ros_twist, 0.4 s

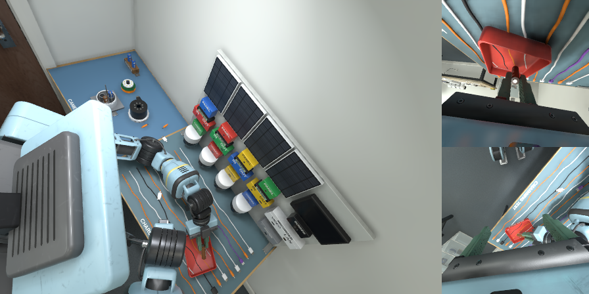R 430 -46 249, 0 0 -100, 0 100 0, 110. L 608 -32 57, 24 -67 -70, 94 33 0, 17. Base. Camera 385 -59 940, 29 45 -84, 95 -2 32

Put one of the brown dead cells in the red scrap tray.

right_twist: {linear: {x: 0.000, y: 0.000, z: 0.000}, angular: {x: 0.00, y: 0.00, z: 0.00}}
right_gripper: {position: 0.110}
left_twist: {linear: {x: 0.000, y: 0.000, z: -0.010}, angular: {x: -0.01, y: -0.02, z: 0.00}}
left_gripper: {position: 0.034}
cmd_vel: {linear: {x: 0.000, y: 0.000}, angular: {z: 0.000}}
